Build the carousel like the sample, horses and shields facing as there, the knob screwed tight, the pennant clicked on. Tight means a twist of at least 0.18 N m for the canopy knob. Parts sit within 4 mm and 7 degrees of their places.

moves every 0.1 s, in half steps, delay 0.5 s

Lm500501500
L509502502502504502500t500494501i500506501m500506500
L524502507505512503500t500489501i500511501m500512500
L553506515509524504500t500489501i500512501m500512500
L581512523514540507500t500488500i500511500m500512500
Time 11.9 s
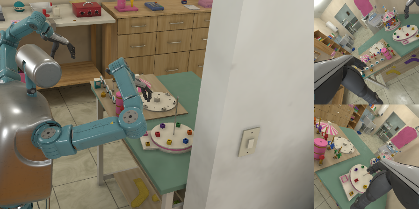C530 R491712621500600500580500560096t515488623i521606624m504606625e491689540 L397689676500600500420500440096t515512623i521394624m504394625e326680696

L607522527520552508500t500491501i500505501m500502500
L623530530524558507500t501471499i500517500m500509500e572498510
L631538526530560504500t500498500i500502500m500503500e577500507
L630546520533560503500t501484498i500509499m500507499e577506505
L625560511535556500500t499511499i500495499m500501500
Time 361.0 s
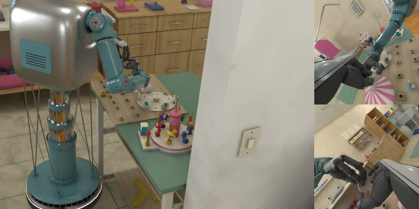C530 R466729769410494543543502590037t515511613i515583613m506543574e467714665 L465725769516598487412520544001t514461625i521446627m504444626e367679801

R548502477
R533502484
R519502492
hold
R502500500
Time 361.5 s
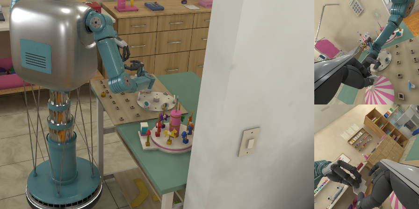C530 R475730764410494543543502590037t515511613i515583613m506543574e471712665 L465725769516598487412520544001t514461625i521446627m504444626e367679801

hold
hold
Ri500501501m500500501
Rt501496505i501506507m499501512
Rt501488510i503515511m498513534 Lt503483494m500506497
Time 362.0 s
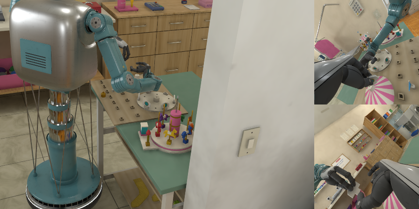C530 R481730761410494543543502590037t515511613i515583613m506543574e473711666 L465725769516598487412520544001t514461625i521446627m504444626e367679801

Rt500481510i504519509m498544548
Rt500482506i506516504m499558539
Rm500550518
Rt499495499i502502500m500527502
Rm500510499
hold
Rt500499500m500502500
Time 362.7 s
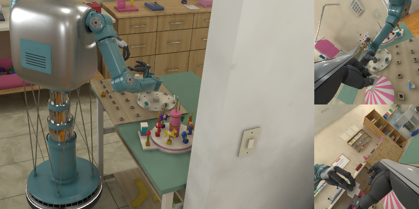C530 R481730761410494543543502590083t516493624i519604624m504578623e473711666 L465725769516598487412520544001t515461625i521446627m504445626e367679801

hold
hold
L487502505
L470506511
L443514519500498502500
L422518526
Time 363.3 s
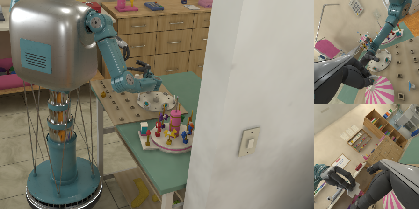C530 R481730761410494543543502590096t515488623i521606624m504606625e473711666 L465725769516598487412520544001t515461625i521446627m504445625e367679801

L401522533502498502500
L385526536503496503500e390502531
L377528538503496505500e382496524
L378528540501496504500e382496514
L378528540501496504500
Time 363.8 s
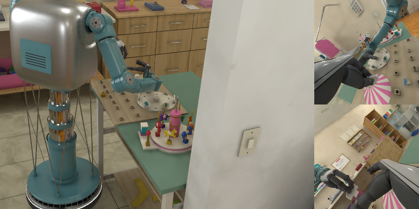C530 R481730761410494543543502590096t515488623i521606624m504606625e473711666 L457727772515598488412519543001t515461625i521446627m504445625e357681805

L378528540501498506500
L378528540501498506500
L378528542503496503500
L378528540503496503500
L378528540501496506500
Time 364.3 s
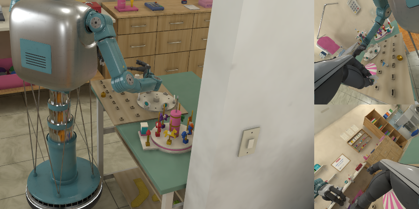C530 R481730761410494543543502590096t515488623i521606624m504606625e473711666 L427733782514599490410517540001t515461625i521446627m504445625e326681810

L378528540501496506500e407468461
L378528542e415466458
L378528542503498503500
L378528542503496505500
L378528540
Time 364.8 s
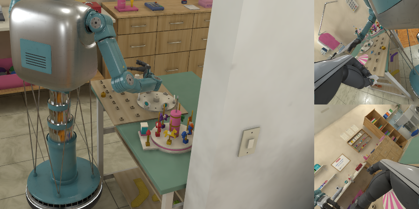C530 R481730761410494543543502590096t515488623i521606624m504606625e473711666 L395741792511599493408513538001t515461625i521446627m504445625e297677803

L378528540501496504500t501483494i499512496m501506497
L378528540503496503500
L378528542503498505500
L378528542503498505500
L378528542503496505500
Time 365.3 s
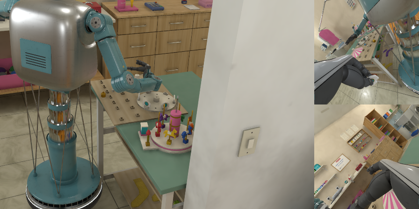C530 R481730761410494543543502590096t515488623i521606624m504606625e473711666 L366747802508600495407509535001t515461625i521446627m504445625e281670794

L378528540
L380526539503498503500
L393524534503498503500e503502503
L410520530501496504500
L435516523501498504500
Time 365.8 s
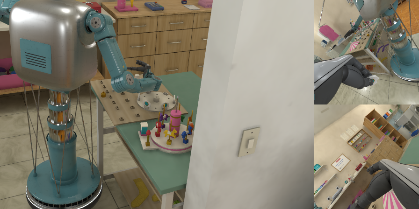C530 R481730761410494543543502590096t515488623i521606624m504606625e473711666 L331755813505600497405505532001t515461625i522446627m505445626e270664784

L456512514
L479506507
hold
L500500500
hold
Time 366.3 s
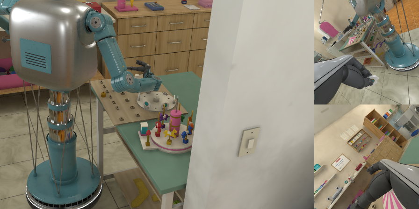C530 R481730761410494543543502590096t515488623i521606624m504606625e473711666 L306760822503600499404503529001t515461625i522446627m505445626e270665783

hold
R500496500 L500494500
R500482500e483498506 L500482500e495494487
R500464500e470490513 L500466502t503483494i498512495m500506496e494486481
R500450500e467480516 L500452498e493476477
R500448498e472474514 L500448500e493472479
R500454500e478470513 L500452500e496474482
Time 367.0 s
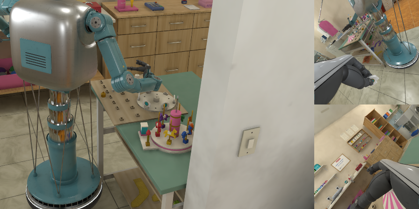C530 R481730761410494543543502590096t515488623i521606624m504606625e473711666 L300762824502600499404502529001t515461625i522446627m505445626e271667784

R500458502e482468512 L502458500e498478484
R500460500e485468514 L500460500e500480484
R500466500e483468516 L500468500e504490483
R500482500e486478518 L500482500e507504484
Re490492512 Le505512487
